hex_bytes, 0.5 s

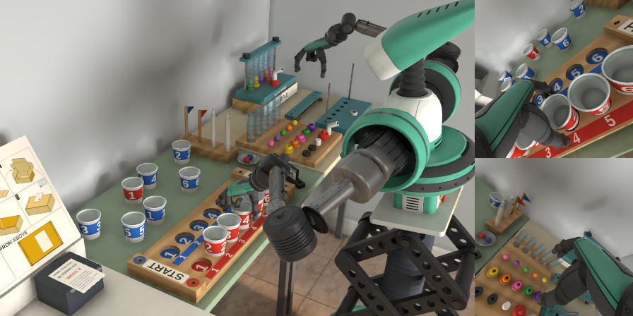R 277 689 1893, -5 100 3, -87 -6 49, 82, tips 15 -1 124, 24 95 125, 6 95 126, -10 41 66, -22 39 60. L 29 930 1346, -3 100 1, 87 3 -49, 82, tips 15 2 125, 24 -95 125, 6 -95 125, -10 -41 62, -22 -39 59. Base. Camera 998, 1 49 87, 100 -2 0

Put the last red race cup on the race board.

8008008008008008002528008008008008008008008008008008008008008008007F07C16A580080080025380080080080080080080080080080080E814800800800800800800
